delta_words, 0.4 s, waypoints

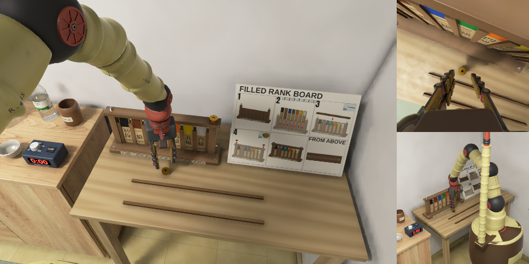R -115 744 590, -1 100 -1, 97 1 23, 44. Base. Camera 1605, 0 72 70, 100 0 0

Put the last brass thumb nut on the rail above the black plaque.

R left 3 down 52 near 1 ccw 2 B500500500
